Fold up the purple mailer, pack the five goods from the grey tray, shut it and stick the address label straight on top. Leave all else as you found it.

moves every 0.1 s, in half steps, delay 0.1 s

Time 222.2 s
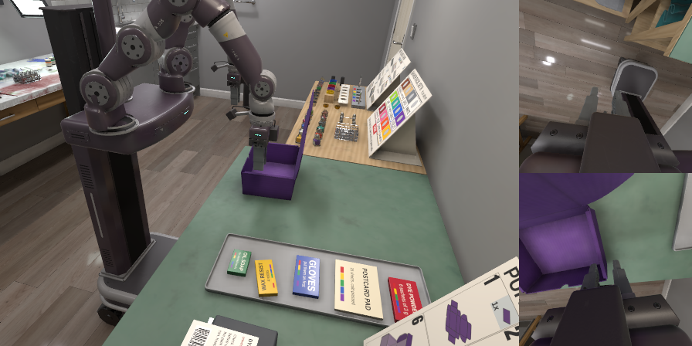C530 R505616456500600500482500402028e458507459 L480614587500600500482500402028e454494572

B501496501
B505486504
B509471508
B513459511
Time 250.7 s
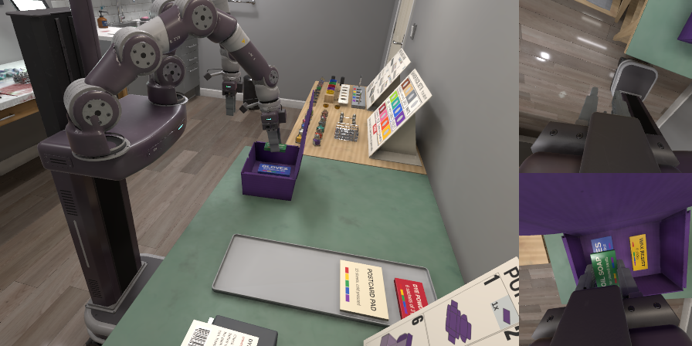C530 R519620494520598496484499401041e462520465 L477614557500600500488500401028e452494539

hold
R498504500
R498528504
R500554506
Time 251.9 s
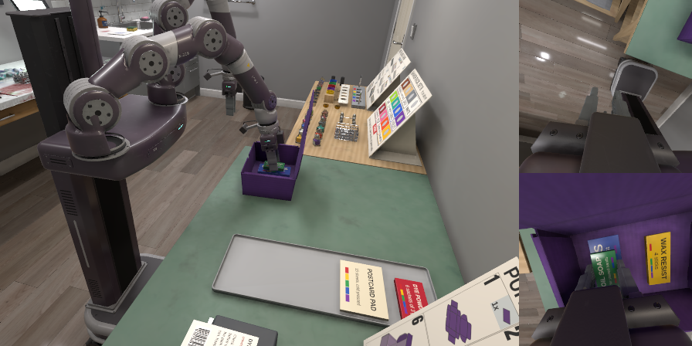C530 R519639496521598497484500401041e467533470 L477614557500600500488500401028e452494539

R498504498
R498502498500500500515
R498502498500500500508
hold
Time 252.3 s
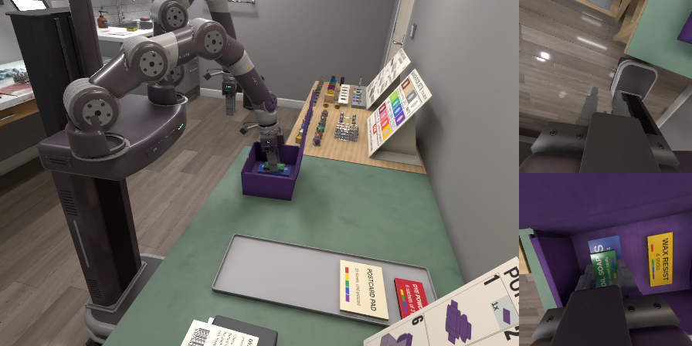C530 R519639496520598497484500401045e468533470 L477614557500600500488500401028e452494539

hold
hold
hold
R498482498
R498458496
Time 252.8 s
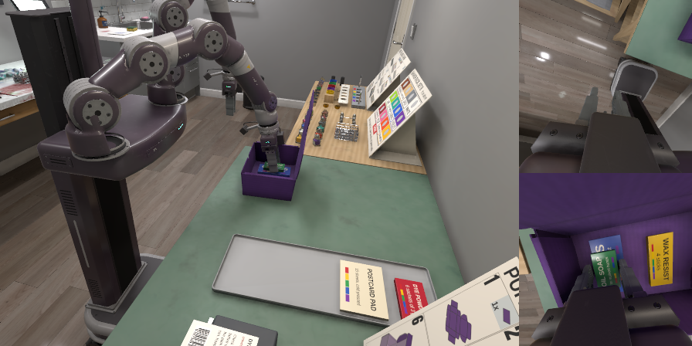C530 R519640496520598496484500401049e468533470 L477614557500600500488500401028e452494539

R496426494
R495406486
R490416458
R484438431
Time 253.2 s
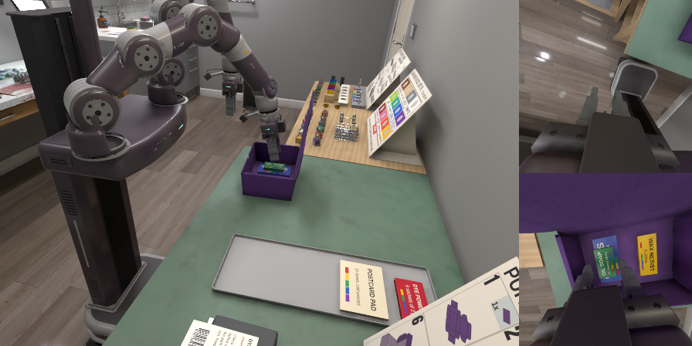C530 R519625494521598497484500401049e464523466 L477614557500600500488500401028e452494539

R481466411498500502500
R479488399498500506500
R477498395500502508500
R477500395500502506500
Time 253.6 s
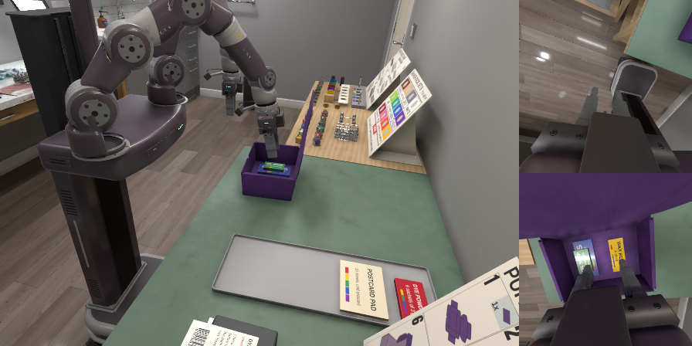C530 R516617476519598497484500401049e460512455 L477614557500600500488500401028e452494539

R477500395500502506500
R476500393500502508479
R476500393498502508500
R480502393498502508500
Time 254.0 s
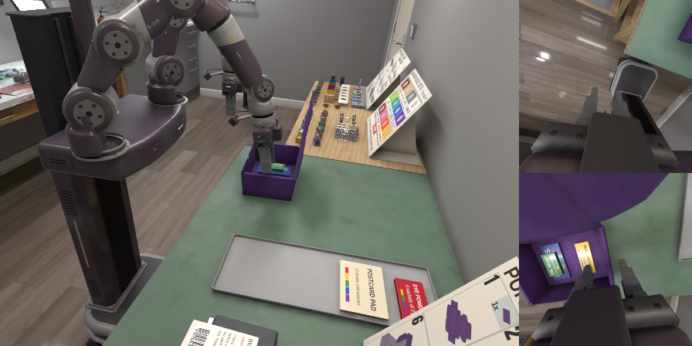C530 R511617454514599499483501401041e459507442 L477614557500600500488500401028e452494539

R489502394498502506500
R503504396498502506500
R527508402500502508500
R550514413500502508500
